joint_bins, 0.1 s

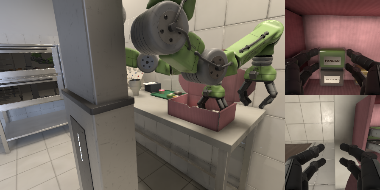R joints 14 -36 83 66 122 146 18, 424 -282 118, 4 0 -100, 0 100 0, 32, tips 18 -24 146, 18 24 146, -18 24 147, -18 -24 146. L joints -45 -5 67 33 41 -118 -6, 400 -125 28, -3 0 -100, 1 100 0, 57, tips 18 36 146, 18 -37 146, -18 -37 146, -18 36 146. Torso joints 707. Base. Camera -269 -425 315, 61 75 -26, 77 -64 -4

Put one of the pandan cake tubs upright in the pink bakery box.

128 128 128 128 128 128 128 65 128 128 128 128 128 128 128 128 128 128 128 128 128 128 128 128 128 128 128 106 128 131 128 128 123 128 128 124 128 128 132 128 128 128 128 128
